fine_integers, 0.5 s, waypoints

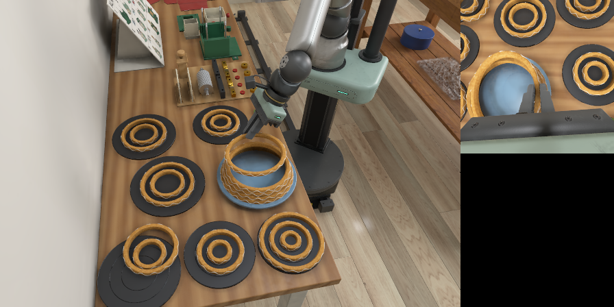R 604 -38 928, 36 -35 -87, -70 -71 0, 10. Camera 1236 255 1621, -58 -33 -75, -49 87 0
60359,-3796,92837,26507,-10814,7055,967

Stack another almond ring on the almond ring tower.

60248,-3503,90473,26536,-10793,6966,864
